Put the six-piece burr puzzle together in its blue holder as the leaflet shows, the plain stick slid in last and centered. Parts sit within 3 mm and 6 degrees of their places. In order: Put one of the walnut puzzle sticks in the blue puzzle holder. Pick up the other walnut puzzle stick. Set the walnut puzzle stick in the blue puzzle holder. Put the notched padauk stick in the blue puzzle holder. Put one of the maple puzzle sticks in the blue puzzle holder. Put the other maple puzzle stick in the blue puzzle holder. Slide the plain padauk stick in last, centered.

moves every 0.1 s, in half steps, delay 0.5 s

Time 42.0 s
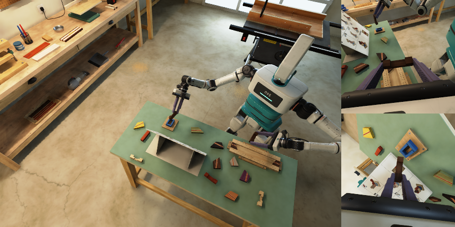C553 R518797475469566432593537494022e598791547 L658796423435556551561500579095e777747381

R484504498494526476500
R486510498494524480500
R490522498496518486500
R494530498498510492500
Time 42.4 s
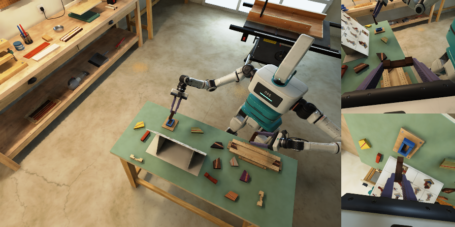C553 R514796475469568434595518474022e596788542 L658796423435556551561500579095e777747381

R498522498498504496500
hold
hold
hold
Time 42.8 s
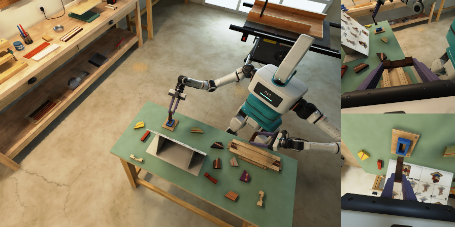C553 R511799474468570436591502458022e595787539 L658796423435556551561500579095e777747381

R498524502
R498546502e512518498
R500544500
R500530500
R500522500
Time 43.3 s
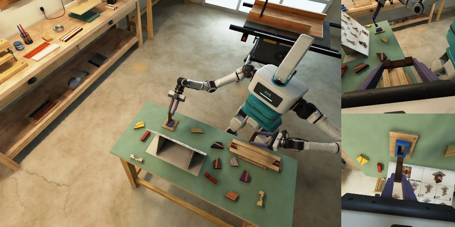C553 R511802474468570436590500456022e596788539 L658796423435556551561500579095e777747381

R500522498
R498516498
R498510496
hold
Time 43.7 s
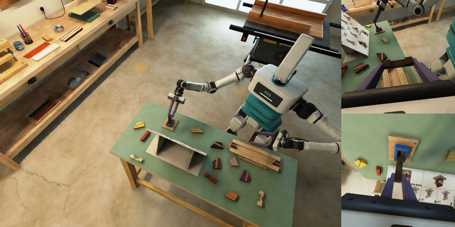C553 R510809474469570436590500456022e598791539 L658796423435556551561500579095e777747381

hold
R500502500
hold
hold
